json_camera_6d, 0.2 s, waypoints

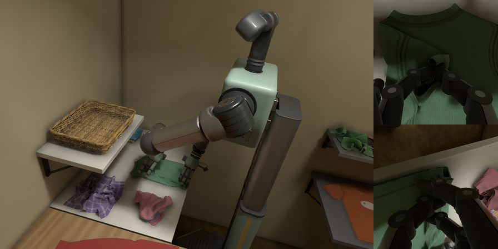R -20 312 1386, -44 90 3, -6 0 -100, 0, tips 0 5 142, 23 -13 139, 0 16 152, -23 -14 139. L -217 234 1443, -47 68 57, 31 -47 82, 0, tips 0 7 146, 23 -81 144, 0 -10 148, -23 -77 145. Base. Camera 1833, 13 -84 -53
{"right": {"position": [-0.020, 0.312, 1.386], "rotation": [0.895, 0.442, -0.058, -0.064, -0.001, -0.998], "gripper": 0.000, "thumb": [0.000, 0.005, 0.142], "index": [0.023, -0.013, 0.139], "middle": [0.000, 0.016, 0.152], "ring": [-0.023, -0.014, 0.139]}, "left": {"position": [-0.217, 0.234, 1.443], "rotation": [-0.824, -0.566, -0.015, 0.310, -0.473, 0.824], "gripper": 0.000, "thumb": [0.000, 0.007, 0.146], "index": [0.023, -0.081, 0.144], "middle": [0.000, -0.010, 0.148], "ring": [-0.023, -0.077, 0.145]}, "base": [0.000, 0.000, 0.000]}

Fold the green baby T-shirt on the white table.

{"right": {"position": [-0.020, 0.312, 1.386], "rotation": [0.895, 0.442, -0.058, -0.064, -0.001, -0.998], "gripper": 0.001, "thumb": [0.000, 0.022, 0.128], "index": [0.023, -0.014, 0.139], "middle": [0.000, -0.016, 0.137], "ring": [-0.023, -0.013, 0.139]}, "left": {"position": [-0.217, 0.234, 1.443], "rotation": [-0.822, -0.569, -0.012, 0.315, -0.472, 0.824], "gripper": 0.000, "thumb": [0.000, -0.023, 0.126], "index": [0.023, -0.081, 0.144], "middle": [0.000, 0.035, 0.115], "ring": [-0.023, -0.078, 0.145]}, "base": [0.000, 0.000, 0.000]}
